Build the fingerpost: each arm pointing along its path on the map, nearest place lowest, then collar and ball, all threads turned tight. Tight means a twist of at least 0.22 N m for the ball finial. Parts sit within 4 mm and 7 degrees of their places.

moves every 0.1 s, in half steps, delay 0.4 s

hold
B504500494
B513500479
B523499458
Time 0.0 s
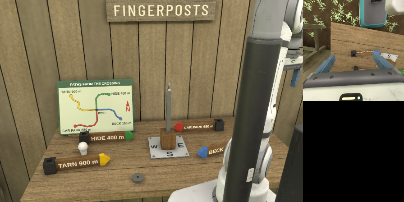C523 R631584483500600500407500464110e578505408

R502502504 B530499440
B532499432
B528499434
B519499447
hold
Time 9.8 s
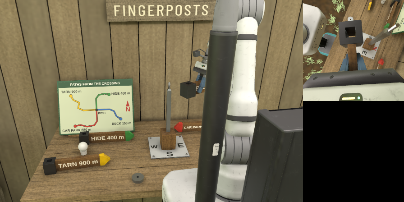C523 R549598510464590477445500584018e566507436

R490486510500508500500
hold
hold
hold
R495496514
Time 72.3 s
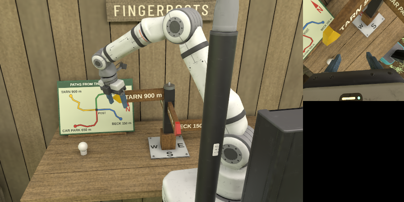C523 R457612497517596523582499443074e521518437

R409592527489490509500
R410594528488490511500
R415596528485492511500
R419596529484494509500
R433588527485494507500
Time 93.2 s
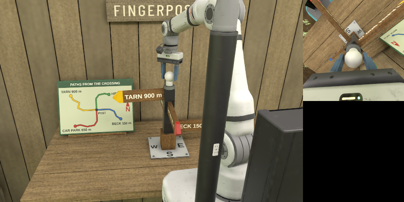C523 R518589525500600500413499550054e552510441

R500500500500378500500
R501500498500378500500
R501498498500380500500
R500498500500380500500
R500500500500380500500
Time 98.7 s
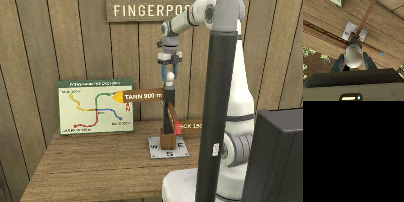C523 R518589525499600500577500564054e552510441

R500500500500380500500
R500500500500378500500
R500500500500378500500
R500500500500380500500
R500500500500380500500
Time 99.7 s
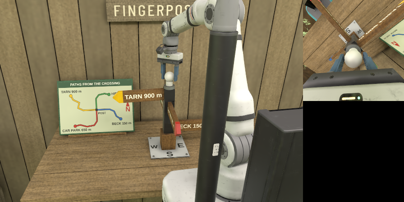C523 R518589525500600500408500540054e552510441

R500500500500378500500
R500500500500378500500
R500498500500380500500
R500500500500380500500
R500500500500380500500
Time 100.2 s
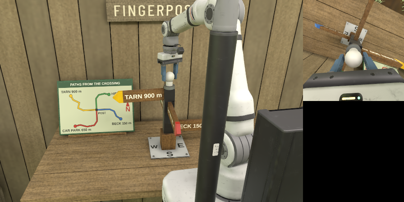C523 R518589525500600500422500438054e552510441

R500500500500378500500
R500500500502378501500
R501500498502380501500
R501498498500380500500
R500498500500380500500
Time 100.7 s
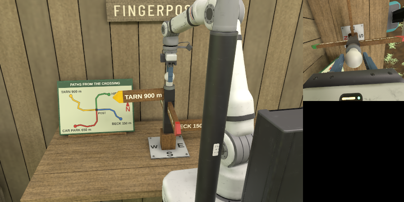C523 R518589525500600500507500400054e552510441

R499500502500378500500
R500500500500386500500
R500500500500422500500
R500500500500462500500
R500500500500486500500
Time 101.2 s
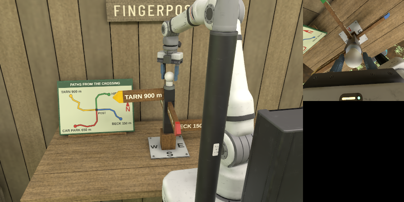C523 R518589525499600500595501469054e552510441

hold
hold
R501500498500522500487
R501500498500548500500
R500498500500580500500
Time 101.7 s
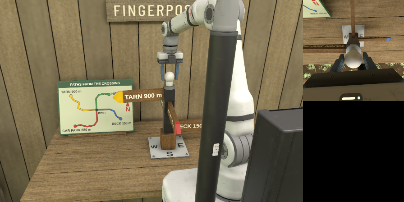C523 R518589525500600500598500518054e552510441

R500498500500606500500
R500500500500618500500
R500500500500620500500
R500500500500620500494
R500500500500622500500
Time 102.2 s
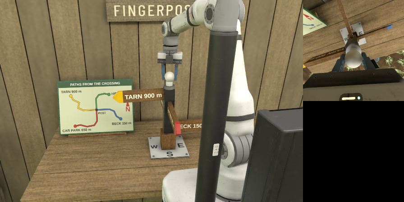C523 R518589525500600500597500477047e552510441

R500500500500622500500
R500500500500622500500
R500500500500622500500
R500500500498622499500
R500500500498620499500
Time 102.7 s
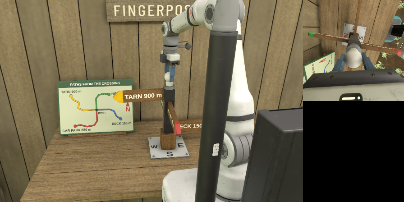C523 R518589525499600500526501403046e552510441

R500500500500620500500
R500500500500622500500
R500500500500622500500
R500500500500622500500
R500500500500620500500
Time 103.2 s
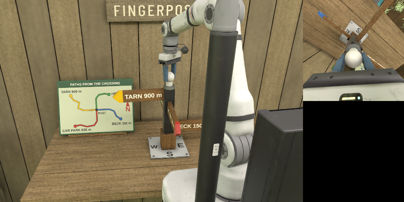C523 R518589525500600500427500432046e552510441

R500500500500620500500
R500500500500622500500
R500500500500622500500
R500500500500622500500
R500500500500622500500
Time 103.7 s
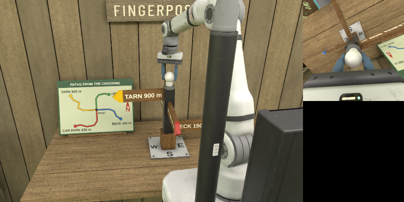C523 R518589525500600500402500522046e552510441

R500500500500622500500
R500500500500620500500
R500500500500620500500
R500500500500622500500
R500500500500616500510
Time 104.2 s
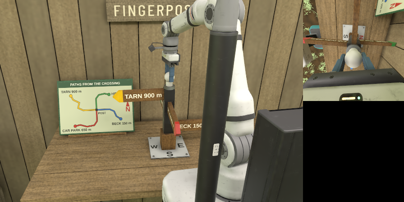C523 R518589525500600500484500599046e552510441

R500500500500580500508
R500500500500534500500
R500498500500490500500
R500498500500456500500
R500500500500420500500
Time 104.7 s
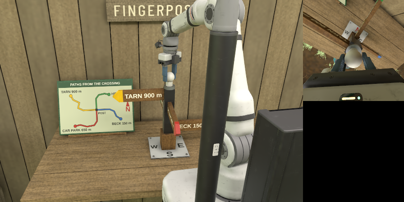C523 R518589525500600500572500570050e552510441

R500500500500394500500
R500500500500382500500
R500500500500380500500
R500500500500380500500
R500500500500380500500
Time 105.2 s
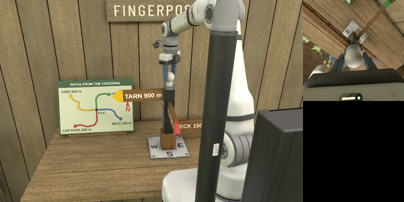C523 R518589525500600500552500585054e552510441

R500500500499378502500
R501498498499378502500
R501498498500380500500
R500500500502380501500
R498500499500380500500
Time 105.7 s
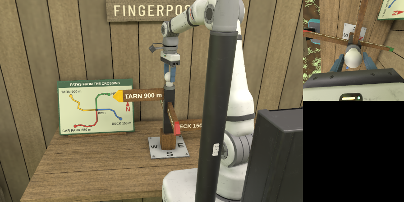C523 R518589525500600500450499587054e552510441

R500500500500378500500
R500500500500378500500
R500500500502380501500
R500500500502380501500
R500498500500380500500
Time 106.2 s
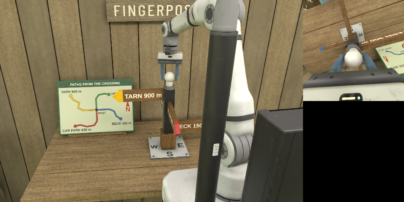C523 R518589525499600500400499497054e552510441

R500498500501378498500
R500500500501378498500
R501500498500380500500
R500500500500380500500
R500500500500380500500
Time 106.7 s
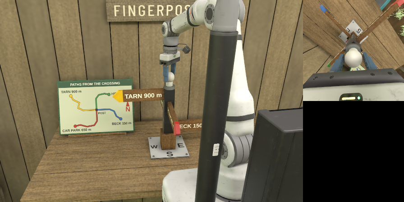C523 R518589525499600500455500411054e552510441

R500500500500378500500
R500500500500378500500
R500500500502380501500
R500500500502380501500
R501498498500386500500
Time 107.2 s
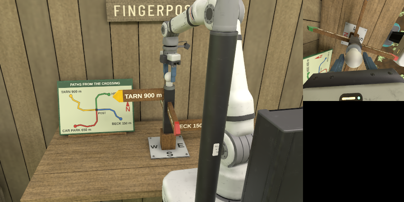C523 R518589525500600500557500418054e552510441

R500498500500420500500
R500500500500462500500
R500500500500488500500
hold
hold
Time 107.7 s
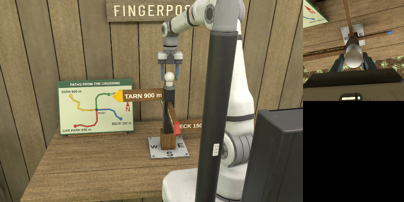C523 R518589525500600500600500508054e552510441

hold
R500500500500522500487
R500500500500548500500
R500500500500580500500
R500498500500604500500
R498498499500618500500
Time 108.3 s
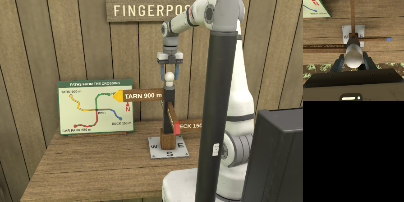C523 R518589525500600500598500518054e552510441

R498498499500622500494
R498498499500622500500
R498498499500620500500
R498498499500620500500
R498498499500622500500
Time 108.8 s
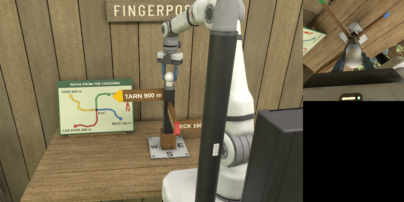C523 R518589525500600500585500447047e552510441

R498498499500622500500
R498498499500622500500
R500498500500622500500
R500498500500620500500
R499498502500620500500
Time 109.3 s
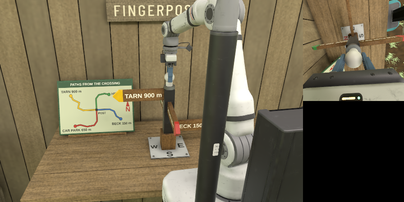C523 R518590525500600500494500400046e552510441

R499498502500622500500
R499498502500622500500
R499498502500616500500
R500500500500490500500
hold
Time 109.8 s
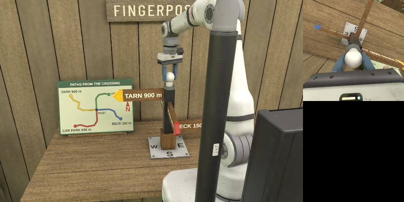C523 R518590525500600500414500449046e552510441

hold
hold
hold
R501500496500518500500
R499500494500538500500
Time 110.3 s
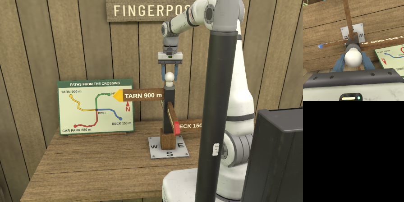C523 R518590525500600500400500497046e552510441

R499500494498544499500
R499500494498538499500
R499500494499524502500
R499500497499512502500
R499500497
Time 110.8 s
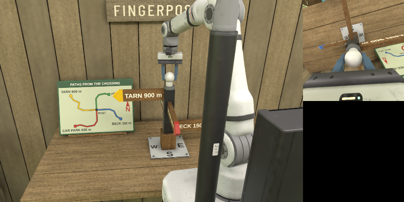C523 R518590525500600501400500508046e552510441

R499500497500504500500
hold
hold
R499500497500502500528
hold
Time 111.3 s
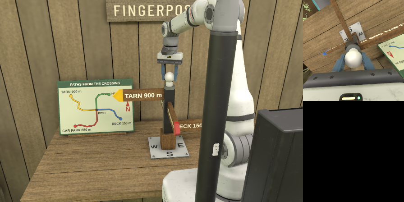C523 R518590525500600500403500524046e552510441

hold
hold
hold
hold
R500498500
R500486500
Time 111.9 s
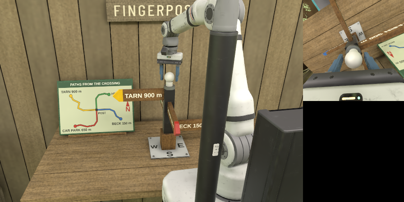C523 R517590525500600500403500525061e552510441

R501470498
R503446492
R507428483
R515424464
R522432444
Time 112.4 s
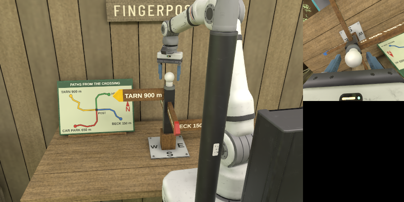C523 R517588525500600500403500525074e552510440

R529444423
R532456412
R531470417
R526480428
R518490449
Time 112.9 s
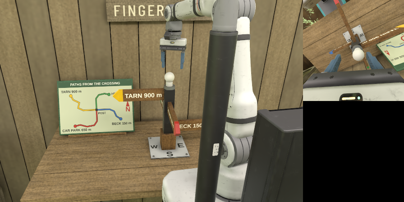C523 R521571516500600500403500525074e556507431

R513496467
R506498485
hold
R500500500
hold
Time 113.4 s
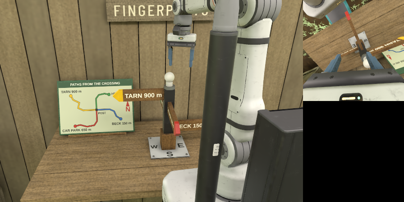C523 R528565498500600501403500525074e563504412

hold
hold
hold
hold
hold
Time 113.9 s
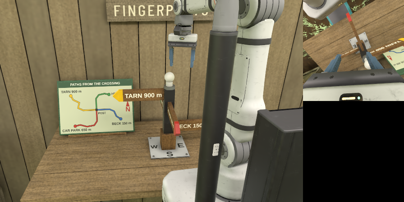C523 R528565497500600500403500525074e564504410

hold
hold
hold
hold
hold
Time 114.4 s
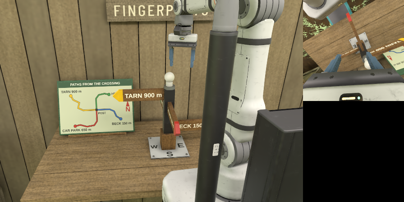C523 R528565497500600500403500525074e564504411

done
